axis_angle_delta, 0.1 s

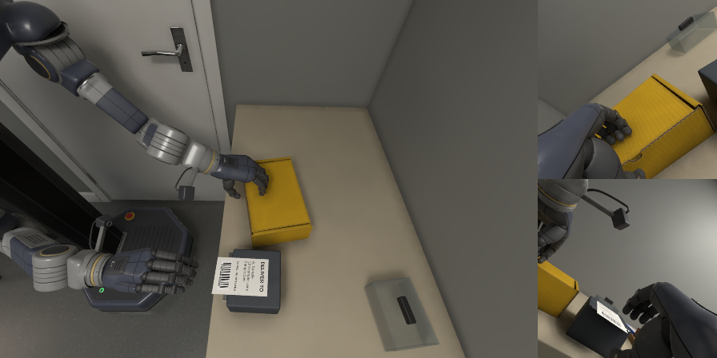R 463 -275 92, 79 -4 -62, 62 -3 79, 48, tips 15 15 125, 21 78 126, 4 78 126, -13 79 122, -28 81 109. L 588 -71 81, 21 2 -98, -97 -11 -21, 49, tips 15 -15 124, 21 -79 126, 4 -79 126, -13 -79 122, -28 -81 109. Base. Camera 622 -420 615, 3 60 -80, 100 0 3

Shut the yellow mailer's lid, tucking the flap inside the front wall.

right position: 1.3 -0.1 -0.4; gripper: 3.7; thumb: 0.0 0.6 0.0; index: 0.0 -0.6 0.0; middle: 0.0 -0.5 0.0; ring: 0.0 -0.5 0.0; little: 0.0 -0.6 0.0
left position: 0.0 0.0 0.1; rotation: -0.08 1.00 0.02 0.5; gripper: 3.9; thumb: 0.0 -0.5 0.0; index: 0.0 0.5 0.0; middle: 0.0 0.6 0.0; ring: 0.0 0.5 0.0; little: 0.0 0.5 0.0
